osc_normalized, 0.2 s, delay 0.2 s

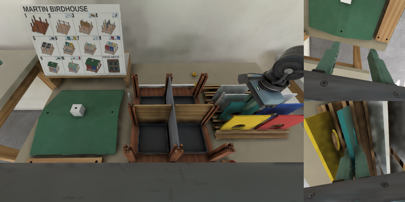R 448 -370 891, 0 0 -100, 100 2 0, 5. L 424 410 1103, -1 1 -100, -100 -2 1, 50. Base. Head 0 56. Camera 178 0 1318, 56 0 -83, 0 -100 0

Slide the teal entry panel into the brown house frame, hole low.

[0.008, 0.006, 0.279, 0.000, 0.000, 0.000, 1.00, 0.000, 0.000, 0.000, 0.000, 0.000, 0.000, 0.09, 0.000, 0.000, 0.000, 0.000, 0.000]
